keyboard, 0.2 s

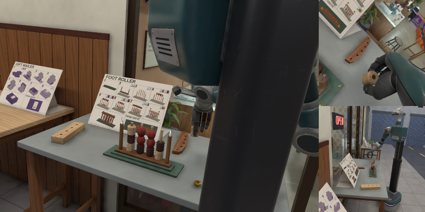R 173 342 875, 0 100 1, 15 -1 99, 29, tips 15 24 125, 21 68 125, 4 67 126, -13 62 122, -28 64 109. Base. Camera 504, 3 28 96, 100 -9 0

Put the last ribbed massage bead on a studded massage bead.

> a44 r25 s1 x15
